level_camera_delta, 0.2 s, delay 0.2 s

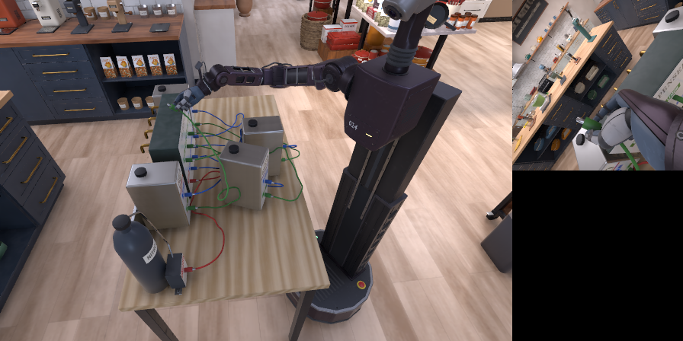R -291 550 856, -44 19 -88, -74 47 48, 6, tips 13 25 104, 13 50 105, 6 38 53, -8 36 47, -18 35 43. Base. Camera 1830, 0 71 70, 100 0 0

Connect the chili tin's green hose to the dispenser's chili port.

R483500548501500502494t501514496i502487495m500499500r500500500l500499500 B500500500
